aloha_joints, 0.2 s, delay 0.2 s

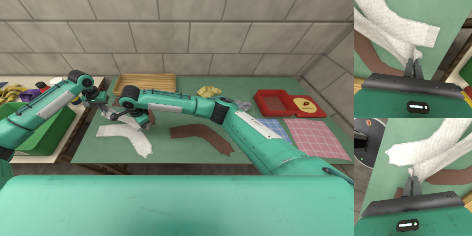R joints 65 -6 -80 89 64 -101 139, 453 180 132, 0 0 -100, 76 65 0, 4. L joints 46 60 -47 99 71 -96 36, 563 424 126, 0 0 -100, -10 99 0, 4. Torso joints 680. Base. Head 0 54. Camera 128 3 661, 58 0 -81, 0 -100 0
[0.809, 1.053, -0.824, 1.734, 1.234, -1.679, 0.631, 0.04, 1.142, -0.107, -1.395, 1.550, 1.123, -1.763, 2.432, 0.04, 0.680, 0.000, 0.000, 0.000, 0.002, 0.948]

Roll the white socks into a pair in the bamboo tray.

[0.782, 1.063, -0.827, 1.743, 1.227, -1.652, 0.634, 0.00, 1.121, -0.108, -1.413, 1.550, 1.104, -1.747, 2.437, 0.05, 0.680, 0.000, 0.000, 0.000, 0.003, 0.948]
